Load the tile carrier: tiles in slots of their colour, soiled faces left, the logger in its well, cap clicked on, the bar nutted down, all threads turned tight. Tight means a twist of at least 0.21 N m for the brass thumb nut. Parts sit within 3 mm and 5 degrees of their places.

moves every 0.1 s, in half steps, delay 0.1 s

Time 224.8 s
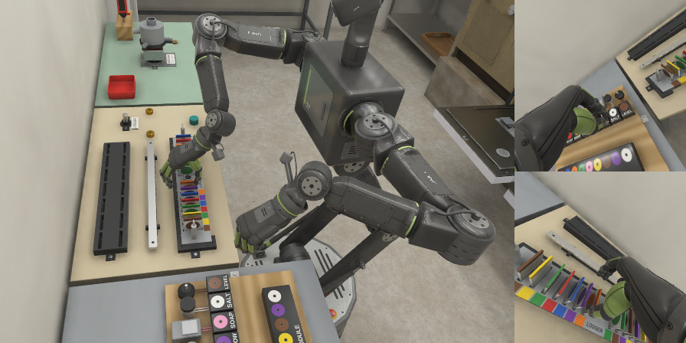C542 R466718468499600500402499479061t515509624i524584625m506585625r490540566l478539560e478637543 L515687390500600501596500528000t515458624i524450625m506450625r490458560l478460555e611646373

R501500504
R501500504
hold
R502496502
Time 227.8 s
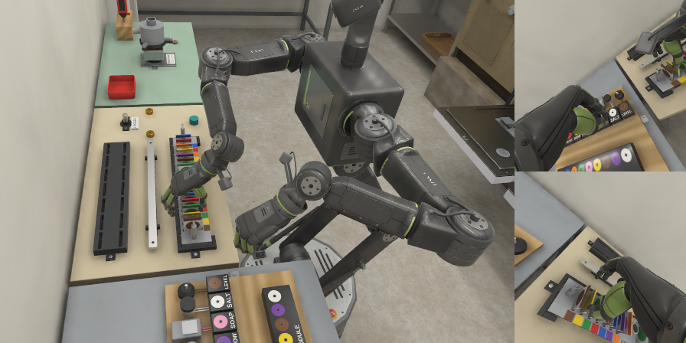C542 R473713438500600501402500479061t515509624i524584625m506585625r490540566l478539560e484650519 L515687390500600501596500528000t515458624i524450625m506450625r490458560l478460555e611647373

Re500510500
hold
hold
hold
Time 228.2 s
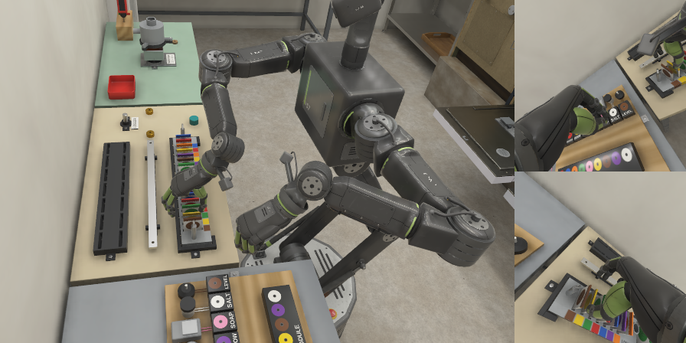C542 R473713438499600500402499479061t515509624i524584625m506585625r490540566l478539560e484652519 L515687390500600501596500528000t515458624i524450625m506450625r490458560l478460555e611646373

hold
R502498502
R502502502
R500510502e503520495
R499514504e503530496
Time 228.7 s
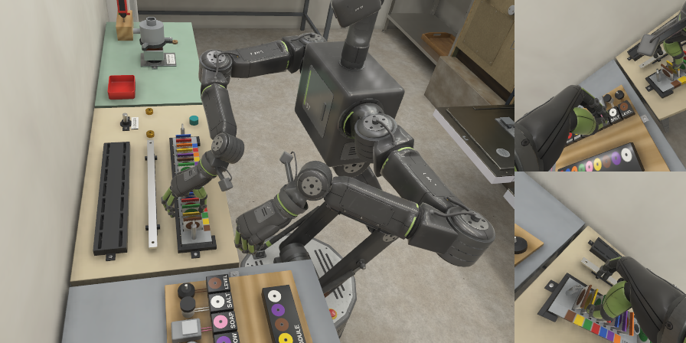C542 R473714438499600500402499479061t515509624i524584625m506585625r490540566l478539560e484652519 L515687390500600501596500528000t515458624i524450625m506450625r490458560l478460555e611647373

R501514504500502500500e502524500
R503510505e502520500
R503502505e502520500
R501500506e502520502
